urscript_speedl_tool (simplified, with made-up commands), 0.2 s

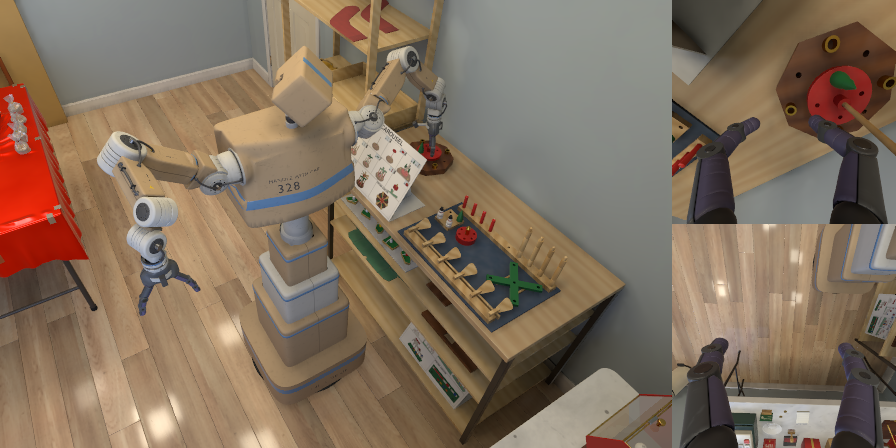R -423 1072 752, 0 100 0, 85 0 52, 126, tips 0 -74 146, 0 74 147. L 438 1272 1695, 8 100 -1, 8 1 100, 57, tips 0 37 146, 0 -36 147. Base. Camera 1417, 1 72 70, 100 -2 0

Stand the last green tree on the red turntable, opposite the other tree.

right: speedl(in_tool([-0.003, 0.000, 0.001, 0.00, 0.00, 0.00]), a=5)
right: rq_move(0)
right: set_thumb([0.000, 0.000, 0.000])
right: set_index([0.000, 0.000, 0.000])
left: speedl(in_tool([-0.092, -0.217, 0.042, 0.08, -0.02, 1.26]), a=5)
left: rq_move(139)
left: set_thumb([0.000, 0.000, 0.000])
left: set_index([0.000, 0.000, 0.000])
set_base([0.000, 0.000, 0.00])
